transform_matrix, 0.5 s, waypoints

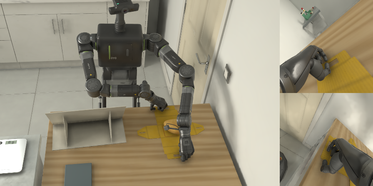R 322 246 -3, -1 -1 -100, -9 100 0, 20, tips 16 21 107, 17 69 108, 6 44 68, -10 40 60, -21 40 54. L 697 342 -4, 5 1 -100, -100 -8 -5, 0, tips 18 -34 106, 20 -56 108, 7 -43 69, -9 -40 62, -21 -39 55. Base. Camera 1708 -23 1466, -72 7 -69, 6 100 5
right matrix: -0.996 -0.089 -0.013 0.322 -0.089 0.996 -0.006 0.246 0.013 -0.005 -1.000 -0.003; gripper: 0.020; thumb: 0.016 0.021 0.107; index: 0.017 0.069 0.108; middle: 0.006 0.044 0.068; ring: -0.010 0.040 0.060; little: -0.021 0.040 0.054
left matrix: 0.084 -0.995 0.046 0.697 -0.996 -0.083 0.009 0.342 -0.005 -0.046 -0.999 -0.004; gripper: 0.000; thumb: 0.018 -0.034 0.106; index: 0.020 -0.056 0.108; middle: 0.007 -0.043 0.069; ring: -0.009 -0.040 0.062; little: -0.021 -0.039 0.055
base: 0.000 0.000 0.000

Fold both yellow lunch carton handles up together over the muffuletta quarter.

right matrix: -0.992 -0.090 -0.090 0.325 -0.089 0.996 -0.009 0.247 0.090 -0.001 -0.996 0.020; gripper: 0.005; thumb: 0.017 0.029 0.104; index: 0.019 0.060 0.104; middle: 0.006 0.045 0.063; ring: -0.010 0.041 0.057; little: -0.021 0.041 0.051
left matrix: 0.087 -0.928 0.363 0.695 -0.996 -0.081 0.034 0.342 -0.002 -0.364 -0.931 0.023; thumb: 0.018 -0.040 0.103; index: 0.021 -0.048 0.104; middle: 0.007 -0.044 0.065; ring: -0.010 -0.041 0.057; little: -0.021 -0.040 0.052
